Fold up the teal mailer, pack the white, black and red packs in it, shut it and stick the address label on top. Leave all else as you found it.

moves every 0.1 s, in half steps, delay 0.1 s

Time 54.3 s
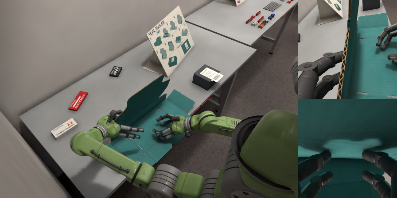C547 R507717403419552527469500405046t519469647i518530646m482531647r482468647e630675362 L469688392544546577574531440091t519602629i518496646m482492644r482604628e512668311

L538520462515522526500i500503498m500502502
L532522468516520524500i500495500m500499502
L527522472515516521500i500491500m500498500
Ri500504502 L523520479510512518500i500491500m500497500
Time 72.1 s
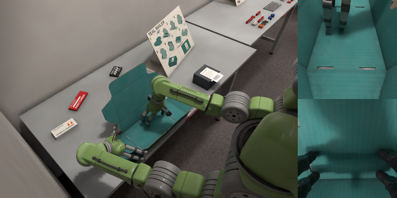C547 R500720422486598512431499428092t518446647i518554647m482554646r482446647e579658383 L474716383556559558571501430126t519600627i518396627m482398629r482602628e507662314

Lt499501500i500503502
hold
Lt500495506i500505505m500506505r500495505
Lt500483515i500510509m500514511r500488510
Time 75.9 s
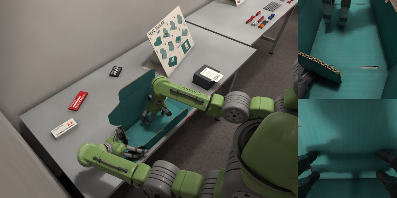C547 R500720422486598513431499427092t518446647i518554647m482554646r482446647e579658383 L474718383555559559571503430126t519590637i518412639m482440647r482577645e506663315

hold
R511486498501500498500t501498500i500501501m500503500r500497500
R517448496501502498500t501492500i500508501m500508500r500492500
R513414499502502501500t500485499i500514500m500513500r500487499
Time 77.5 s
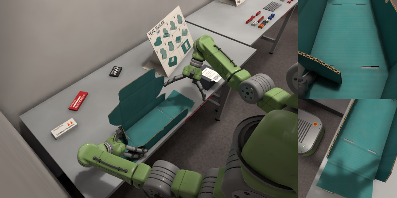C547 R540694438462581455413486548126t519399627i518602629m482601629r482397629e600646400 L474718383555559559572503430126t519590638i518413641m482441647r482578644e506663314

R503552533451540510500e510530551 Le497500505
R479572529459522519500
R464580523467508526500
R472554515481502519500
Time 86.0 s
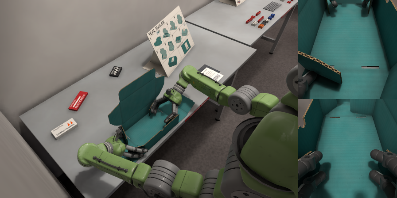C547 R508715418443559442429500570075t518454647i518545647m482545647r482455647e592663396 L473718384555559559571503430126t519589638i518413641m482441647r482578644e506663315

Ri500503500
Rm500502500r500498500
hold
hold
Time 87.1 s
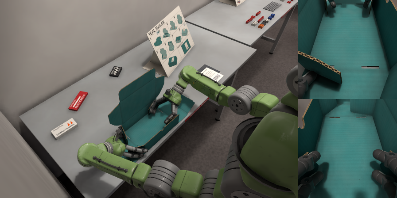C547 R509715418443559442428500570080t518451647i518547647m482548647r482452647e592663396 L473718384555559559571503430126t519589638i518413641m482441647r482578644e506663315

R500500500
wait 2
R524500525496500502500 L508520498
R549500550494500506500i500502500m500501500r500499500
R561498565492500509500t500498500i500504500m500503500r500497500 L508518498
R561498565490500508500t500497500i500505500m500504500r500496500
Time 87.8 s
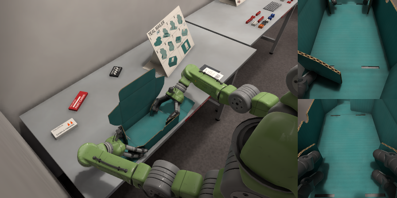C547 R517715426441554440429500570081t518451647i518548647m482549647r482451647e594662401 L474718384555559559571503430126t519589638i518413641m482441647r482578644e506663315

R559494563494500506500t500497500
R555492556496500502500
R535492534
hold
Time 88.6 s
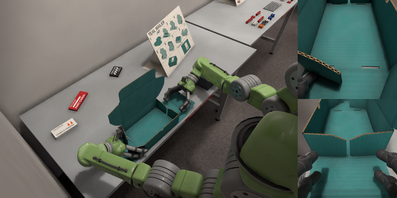C547 R528713437440551438429500570088t518448647i518552647m482552647r482448647e596659409 L474718384555559559571503430126t519589638i518413641m482441647r482578644e506663314

R521476523509500494500t500507500i500496500m500496500r500503500
R542452546517498487500
R550448553529486495500r500503500
R543460544536472506500t500501500i500496500m500496500r500504500
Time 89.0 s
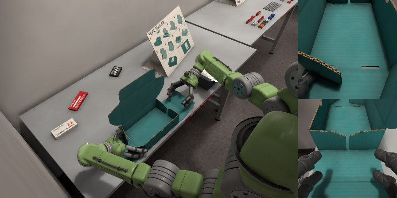C547 R535706445444560443426495567078t518455647i518549647m482548647r482451647e598654411 L474718383555559559571503430126t519589638i518413641m482441647r482578644e506663315

R536474537545454522500i500496500m500496500
R527484532552440533500r500504500
R525492528555434540500t500502500i500496500m500496500r500504500
R524494525557434541500i500496500m500496500r500504500
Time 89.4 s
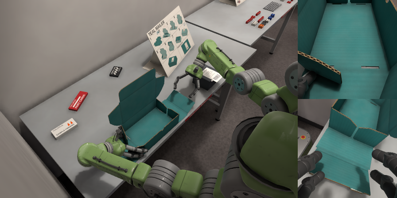C547 R541702452451569446413459527074t518455647i518545647m482545647r482455647e599653414 L474718384555559559571503430126t519589638i518413641m482441647r482578644e506663314

R527500524555434540500t500503500i500496500m500496500r500504500
R527510524554434541500t500504500i500495500m500495500r500504500
R529534525552432542500t500504500i500495500m500495500r500505500
R528552523547434542500t500505500i500495500m500495500r500505500
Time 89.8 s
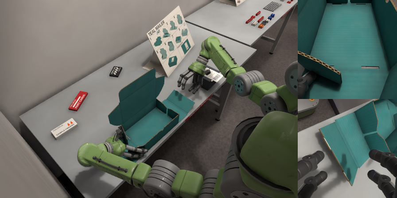C547 R547705457454575452431436466064t518459647i518539647m482539647r482460647e600659415 L474718383555559559571503430126t519589638i518413641m482441647r482578644e506663315

R520540513529458525500t500505500i500495500m500495500r500505500
Rt500505500i500495500m500495500r500505500
Rt500505500i500495500m500494500r500505500
Rt500505500i500494500m500494500r500506500
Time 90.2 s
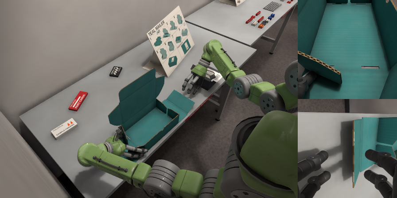C547 R550710459454575453447434446051t518466647i518533647m482532647r482466647e601662415 L474718384555559559571503430126t519589638i518413641m482441647r482578644e506663314

Rt500505500i500494500m500494500r500506500
R497500501500500500500t500506499i500494499m500494499r500506499
Rt500506499i500494499m500494499r500506499
Rt500505500i500494500m500494500r500506500
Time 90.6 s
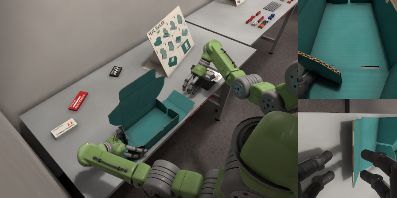C547 R550710459454575453447434446039t518472646i518527646m482526647r482472647e601662415 L474718384555559559571503430126t519589638i518413641m482441647r482578644e506663314

Rt500504500i500495500m500495500r500505500
Rt500504500i500495500m500495500r500505500
Rt500505500i500495500m500495500r500505500
Ri500495500m500495500r500505500
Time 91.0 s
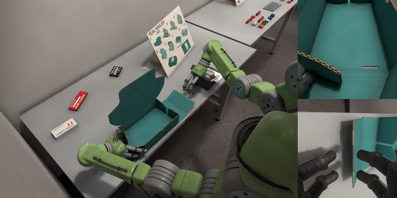C547 R550710459454575453447434446026t518479646i518520647m482520647r482479647e601662415 L474718384555559559571503430126t519589638i518413641m482441647r482578644e506663314

Rt500504500i500495500m500495500r500505500
Rt500504500i500495500m500495500r500505500
Rt500504500i500495500m500495500r500505500
Rt500504500i500495500m500495500r500505500
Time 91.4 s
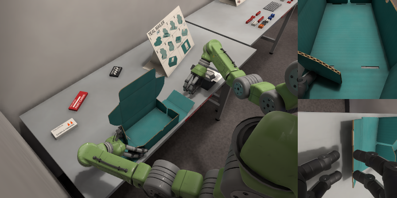C547 R550710459454575453447434446016t518483646i518515647m482515647r482484647e601662415 L474718384555559559571503430126t519589638i518413641m482441647r482578644e506663314

Rt500504500i500495500m500495500r500505500
Rt500504500i500495500m500495500r500505500
Rt500504500i500495500m500495500r500505500
Rt500504500i500495500m500495500r500505500
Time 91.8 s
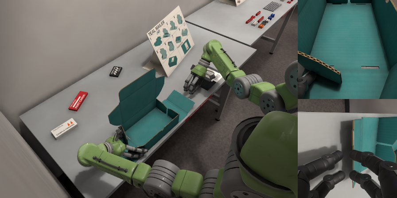C547 R550710459454575453447434446004t518488646i518509647m482508647r482491647e601662415 L474718384555559559571503430126t519589638i518413641m482441647r482578644e506663314

Rt500504500i500495500m500495500r500505500
R498514499499500502500t500504500r500505500
R498544499498500503500t500504500
R493556493494500506500t500505500
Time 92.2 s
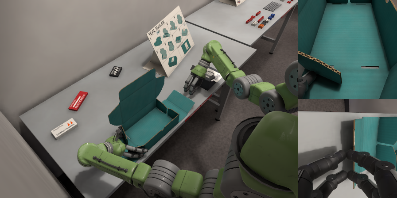C547 R550714459453574452448433447000t518492647i518506647m482507648r482493648e601664416 L474718384555559559571503430126t519589638i518413641m482441647r482578644e506663315

R482542484492500509500t500508497i500487494m500486494r500514494
R478522482493500507500t500513493i500479488m500478488r500522488
R487508487t500505497i500490495m500490495r500510495
Rt500502499i500494498m500494497r500506497
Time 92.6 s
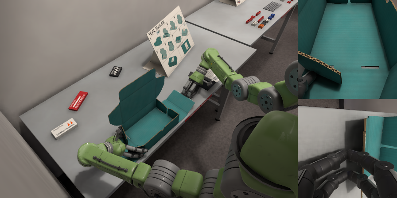C547 R547720456450570449451428450000t518493646i518505647m482505647r482494647e601666416 L474718384555559559571503430126t519589638i518413641m482441647r482578644e506663314

Rt500502499i500495498
Rm500495497r500506497
R496498495499500502500t500501499i500497498m500497498r500504498
R489490488498500503500t500492500i500508500m500508500r500493500
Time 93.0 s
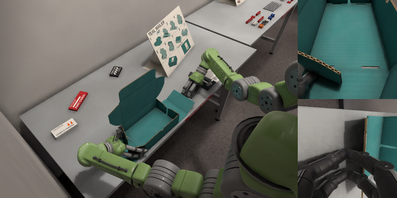C547 R546719456449569448452428450000t518492647i518505647m482506647r482493647e601666415 L474718384555559559571503430126t519589638i518413641m482441647r482578644e506663314

R483480482t500481500i500521500m500521500r500480500
R479470477t500478500i500525500m500525500r500476499
R474464474t500485500i500523500m500523500
R472458473502500497500i500516499m500516499r500491499
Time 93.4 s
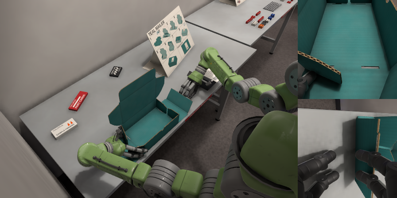C547 R543714452449569448452427451040t518471647i518527647m482527646r482472647e600666412 L474718384555559559571503430126t519589638i518413641m482441647r482578644e506663314

R470458469504500493500t500499500i500510499m500511499r500497500
R468458468507500493500
R466462467506498494500i500503500m500503500 Li500499499
R465466466506498494500i500500501m500500501r500501500 Li500499498
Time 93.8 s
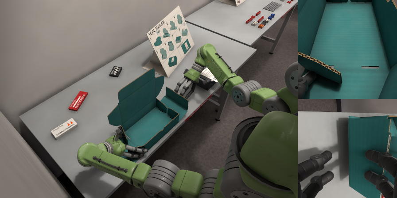C547 R536705445452573452449432447050t518470647i518535646m482535645r482469646e598665406 L474718383555559559571503430126t519589638i518412640m482441647r482578644e506663315

R464472468506500494500i500499501m500499501 Li500499498
R465478469504500493500i500498501m500498501
R466484471503500495500i500498501m500498501 Li500500501
R468490473505500496500i500498501m500498501 Li500502502
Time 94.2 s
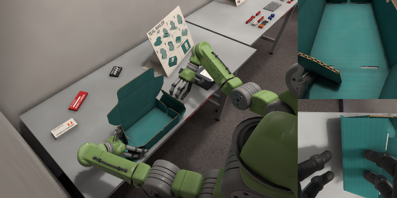C547 R530700439456577455446436445047t518470647i518532646m482532646r482470646e595664402 L474718383555559559571503430126t519589638i518411638m482441647r482578644e506663315

R469494474505500496500i500498500m500498501
R469502474503500495500
R469508474502500497500i500499500
R469512474m500499500
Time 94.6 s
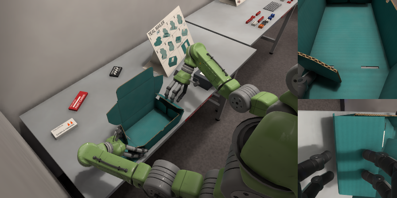C547 R523700434458580457444440443045t518470647i518531647m482530647r482470646e593664399 L474718383555559559571503430126t519590638i518411639m482441647r482578644e506663315

R471514475502500497500
R474514477
R480516480505500496500
R482518484505500496500
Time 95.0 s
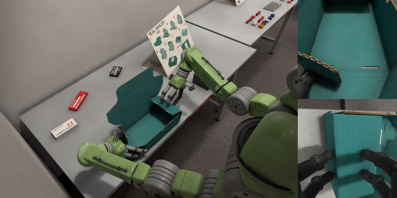C547 R518703429459581459443442442045t518470647i518530647m482531647r482470646e591666397 L474718383555559559571503430126t519590638i518411639m482441647r482578644e506663315

R486516489505500496500
hold
R498504499i500499500m500498500
hold
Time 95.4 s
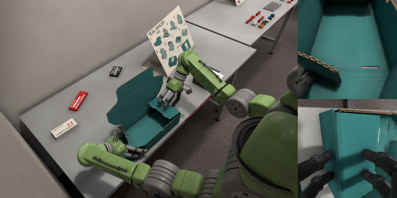C547 R517705427461583460442444441045t518470647i518531647m482531647r482470646e591667396 L474718383555559559571503430126t519590638i518411639m482441647r482578644e506663315

Ri500498500
R500504500506500502500t500505500i500494500m500494500r500505500
R503506499519502503500
R503508499532504506500t500501500i500498500m500499500r500501500
R503506499535504508500t500505498i500490497m500492497r500507498
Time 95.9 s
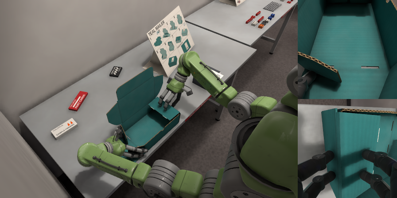C547 R517706428457587474443452434041t518473647i518530647m482527647r482473646e593670391 L474718383555559559571503430126t519590638i518411639m482441647r482578644e506663315

R503504499537506509500
R503502499537508509500t500504499m500494498
R503502499535508508500
R500500496534508510500
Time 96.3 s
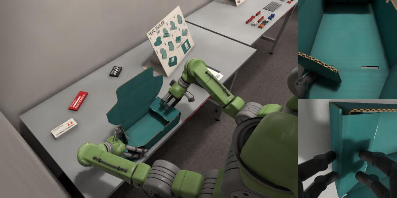C547 R517706428452588496442464427032t518477645i518525645m482520644r482477645e600676381 L474718383555559559571503430126t519589638i518411639m482441647r482578644e506663315

R499500494534510510500
R498500496536512511500
R499502497535514512500i500497500
R499502497533514511500
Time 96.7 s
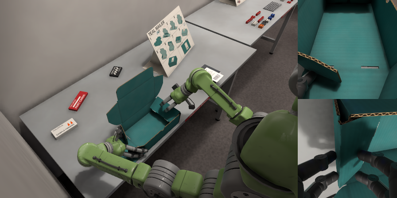C547 R517705428446580524437479425030t518477645i518523645m482520644r482478645e609681372 L474718383555559559571503430126t519589638i518411639m482441647r482578645e506663315

R499502497533514511500
R498504499534516514500
R498504499534516514500 Li500504503
R498504499531518515500 Li500506504
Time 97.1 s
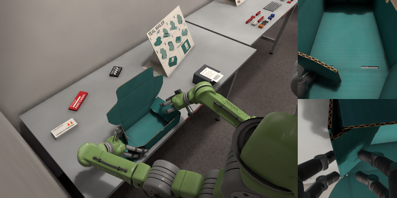C547 R517705428443569545431489428030t518477646i518524645m482520644r482479645e618683366 L474718383555559559571503430126t519589638i518410639m482440647r482577645e506663315

R497504501530516516500 Li500508505
R500504500525510520500 Li500510506
R496506502519504515500 Li500511506
R488510511508500498500i500496499m500499500r500501500
